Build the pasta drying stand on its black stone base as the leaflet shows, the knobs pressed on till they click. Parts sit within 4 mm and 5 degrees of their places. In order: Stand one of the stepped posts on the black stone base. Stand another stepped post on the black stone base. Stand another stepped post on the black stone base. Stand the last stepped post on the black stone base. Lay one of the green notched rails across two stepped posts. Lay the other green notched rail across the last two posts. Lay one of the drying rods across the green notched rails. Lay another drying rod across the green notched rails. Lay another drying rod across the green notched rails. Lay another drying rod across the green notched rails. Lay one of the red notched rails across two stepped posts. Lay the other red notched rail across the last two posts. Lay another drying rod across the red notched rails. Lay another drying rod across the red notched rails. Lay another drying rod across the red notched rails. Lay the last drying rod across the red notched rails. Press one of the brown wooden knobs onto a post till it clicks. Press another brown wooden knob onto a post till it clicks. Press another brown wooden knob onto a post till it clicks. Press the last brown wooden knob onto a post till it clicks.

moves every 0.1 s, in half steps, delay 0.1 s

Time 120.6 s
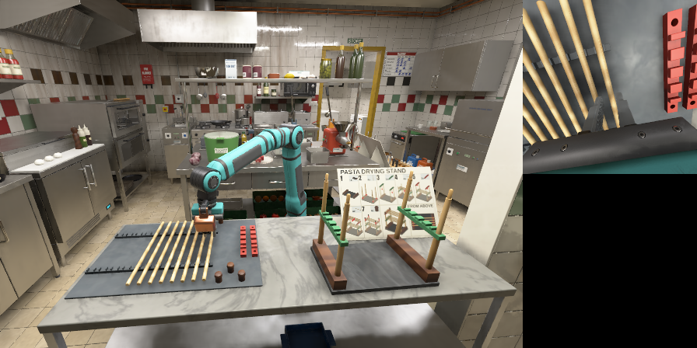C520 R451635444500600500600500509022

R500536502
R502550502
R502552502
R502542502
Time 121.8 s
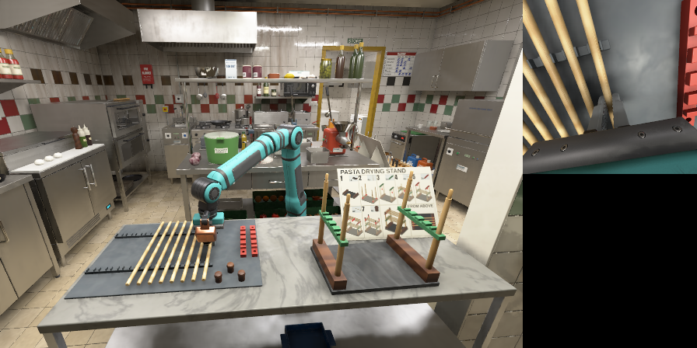C520 R451646444500600500600500509011

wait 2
R500484502
R502466502
R506438501500498500500
R518414500500492500500
R545398494500480500500
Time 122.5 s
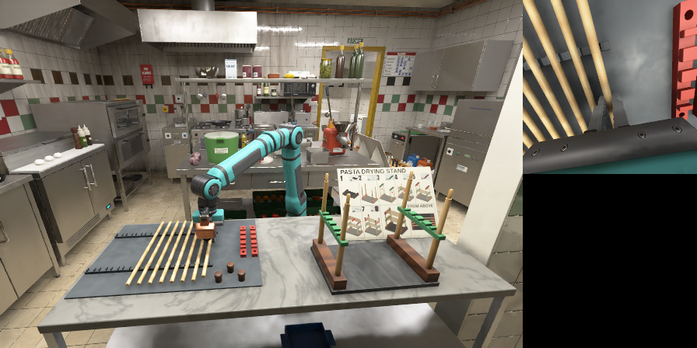C520 R452639444500600501599500510011

R572392487500468500500
R597394482500458500500
R609398480500454500500
R616404478500450500500
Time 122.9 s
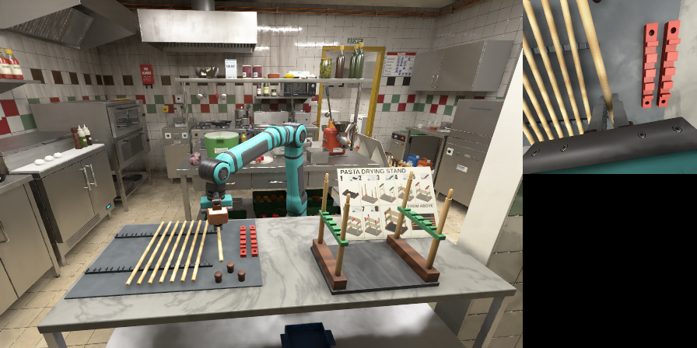C520 R462625442499600501597500526011

R620406478500450500500
R622410477501448498500
R623412477499448497500
R624414476499448497500
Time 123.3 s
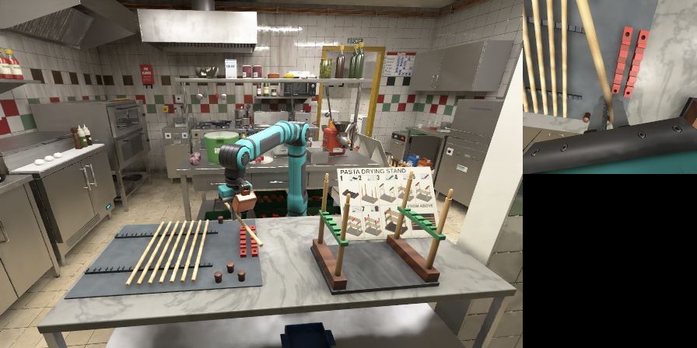C520 R480611438499600501586501551011

R628418475498448499500
R629420474500448500500
R630424474500448500500
R630426474501448499500
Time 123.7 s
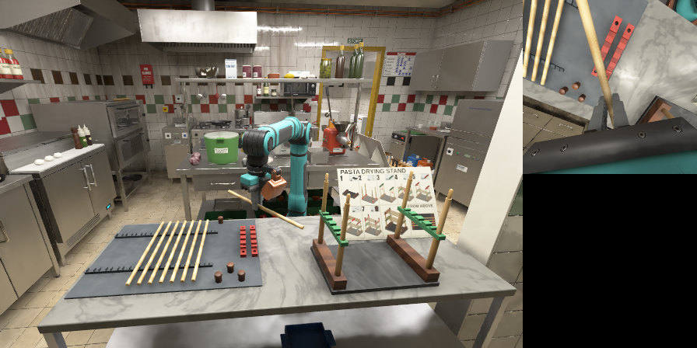C520 R502597433499600500566501575011

R634430473500450497500
R637436471500450497500
R638440469499450498500
R641448469500450500500
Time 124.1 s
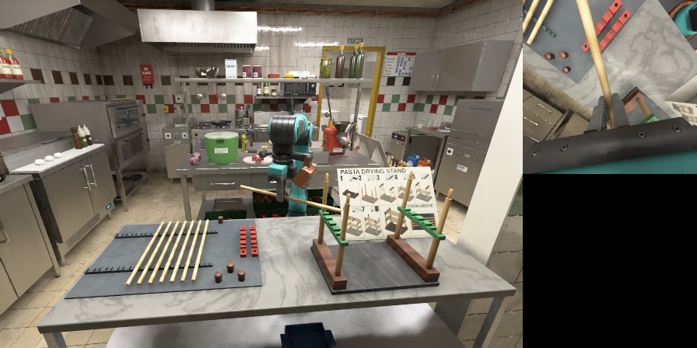C520 R523587428499600500543500590011

R642454467500452500500
R643462465499454498500
R644472464499456498500
R645482461500460498500
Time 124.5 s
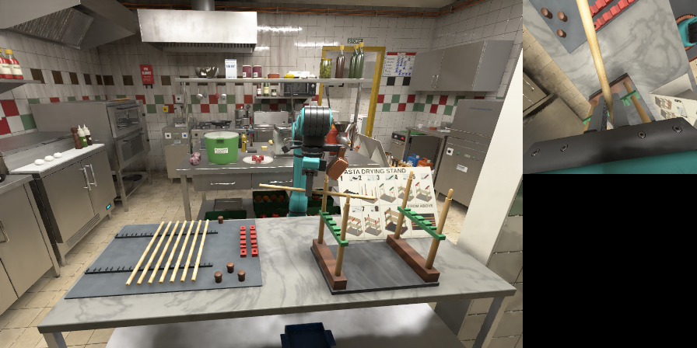C520 R544581423499600500519500598011

R647494459500464498500
R646508458500468498500
R643522455500472498500
R640536456500476500500
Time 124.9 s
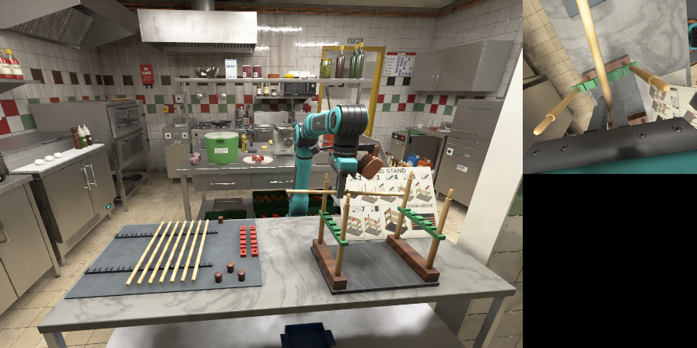C520 R567581416499600500501500600011

R634548455500480500500
R623562457500484500500
R606568462500488498500
R578566474
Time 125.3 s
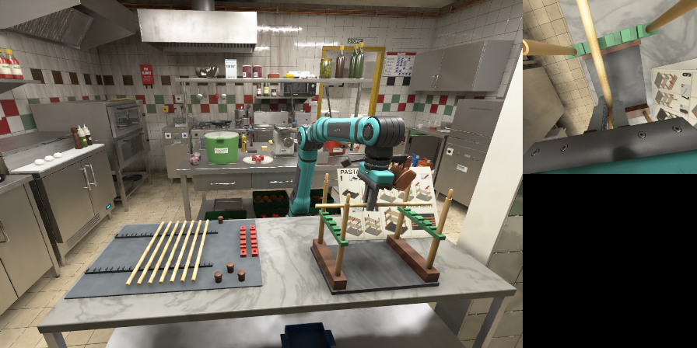C520 R584588410499600500492499600011

R550552485
R525532494
hold
hold
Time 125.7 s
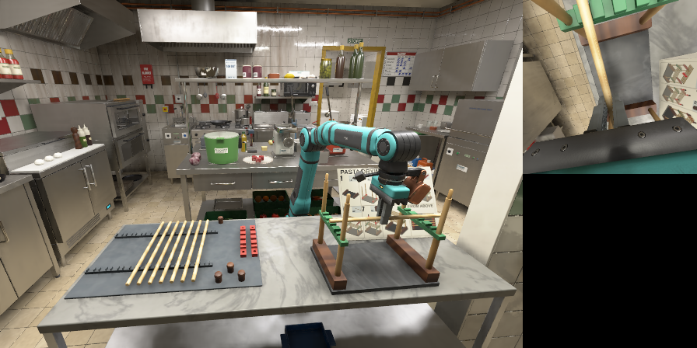C520 R592597407499600500489500599011

hold
hold
R500512500
R498522500
R498534498
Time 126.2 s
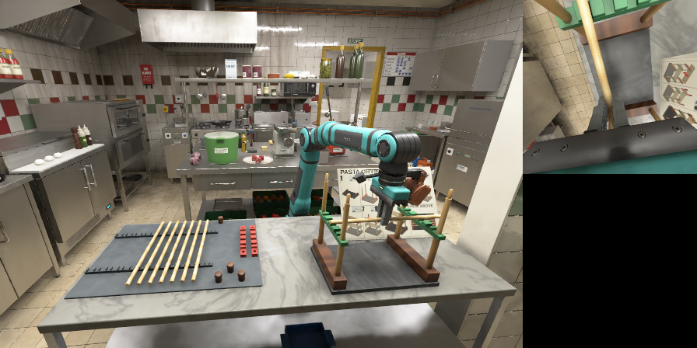C520 R592597407500600500489500599011

R498534500
R500530502
R500526502
hold
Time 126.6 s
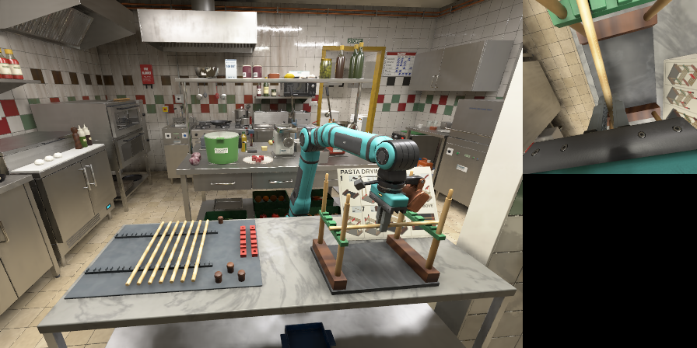C520 R592603406500600500489499599011

R500508502
hold
hold
R502500502500500500510
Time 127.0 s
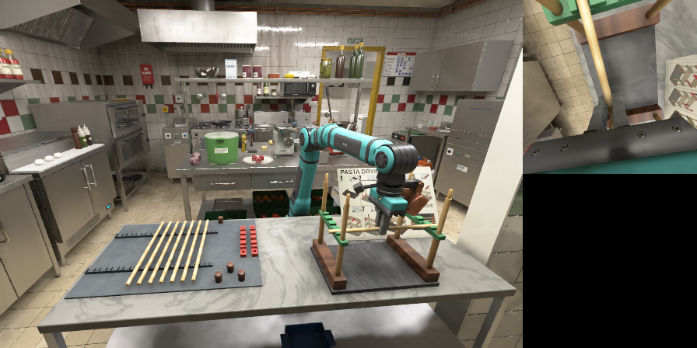C520 R592605406500600500489500599011

R502500502500500500509
hold
hold
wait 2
R500484502
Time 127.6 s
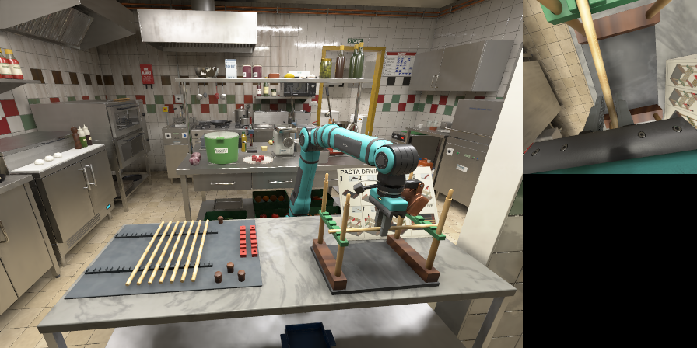C520 R592605406500600500489500599020

R498466504
R491436505
R479414508498502500500
R448402515498508500500
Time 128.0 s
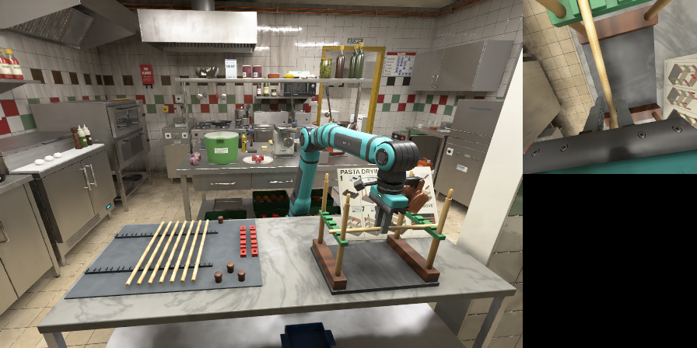C520 R592600406500600500489500599020

R417404521500514500503
R389416529500518502500
R371434532500522502500
R362452535500526502500
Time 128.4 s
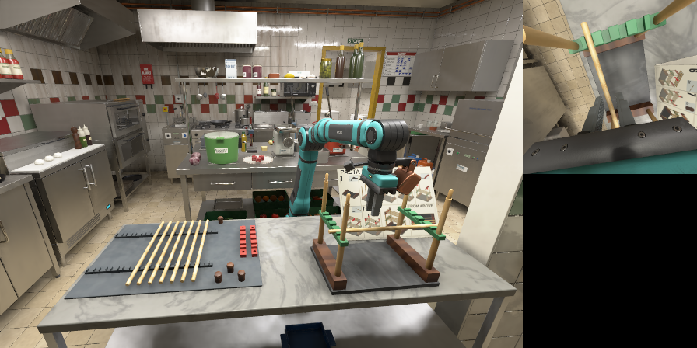C520 R579586409500600500496500600023

R355470535500530500500
R354490534500534500500
R354506534500536500500
R357522534500540502500
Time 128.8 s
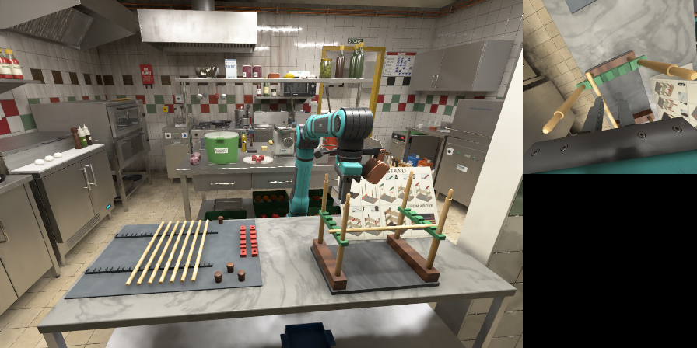C520 R557582414500600500512500599023

R358534535500540502500
R362546534500542502500
R362554534501542502500
R366560533499544503500
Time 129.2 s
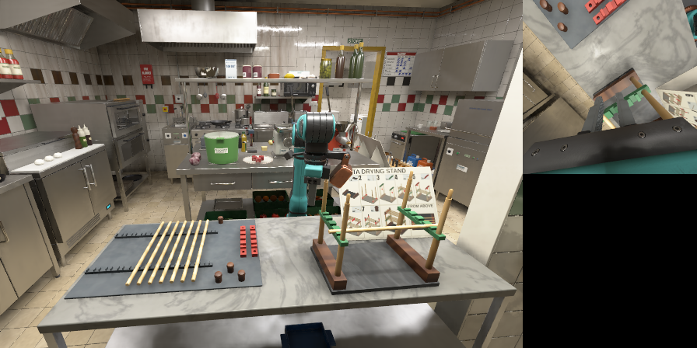C520 R538586418500600500531500595023

R367566532499544503500
R369568531498546501500
R370570533500546500500
R371572534500546500500
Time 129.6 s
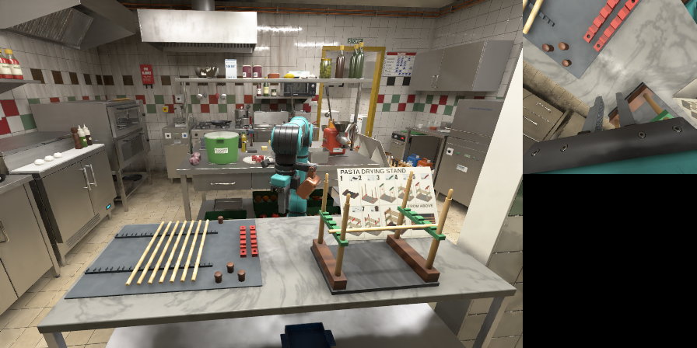C520 R517596422500600500552500585023

R372572533501546502500
R372572535500546503500
R372570537500546503500
R370568538499546501500
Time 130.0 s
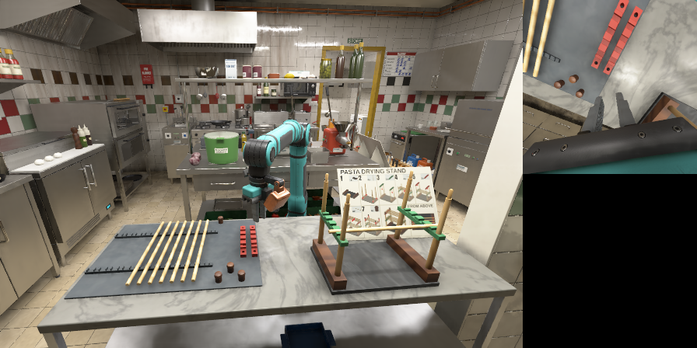C520 R494609428500600500574500568023

R371568539499546502500
R371566541500546500500
R371564542499548502500
R371562543500548500500
